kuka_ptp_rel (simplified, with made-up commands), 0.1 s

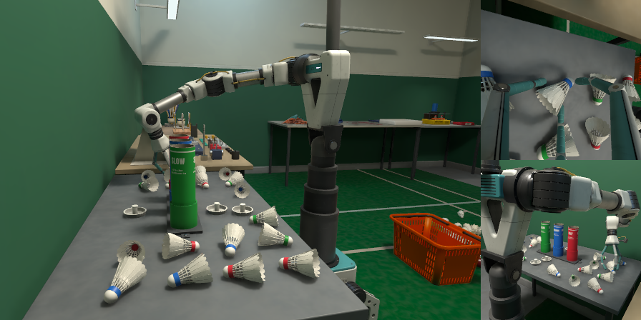R joints 86 25 -117 44 -78 90 48, 588 -278 25, -38 -22 -90, -83 52 22, 70, tips 0 -42 199, 36 21 199, -36 20 199. Torso joints 328. Base. Camera 719 1105 374, -30 -93 -20, -95 30 2

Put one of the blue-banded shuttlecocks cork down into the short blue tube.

GRIP(49.8)
SET_thumb({thumb_x 0.0, thumb_y 3.9, thumb_z 0.0})
SET_index({index_x -3.2, index_y -2.1, index_z 0.0})
SET_middle({middle_x 3.2, middle_y -2.1, middle_z 0.0})
